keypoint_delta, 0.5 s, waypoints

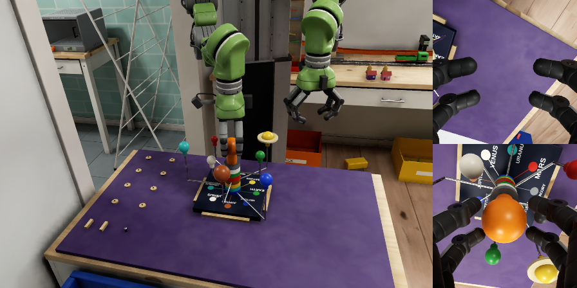R 13 451 735, 0 100 0, 1 0 100, 46, tips 19 -31 147, 18 31 147, -18 31 147, -18 -30 146. L 233 427 809, 0 100 0, 98 0 19, 50, tips 19 33 132, 18 -33 132, -18 -33 132, -18 33 132. Base. Camera 1408, -3 52 85, 100 6 0

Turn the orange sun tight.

R500501500526500519473499481t500506500i500494500m500494500r500505500 L500500500505500500496500501t500501500i500500500m500499500r500501500 B500500500
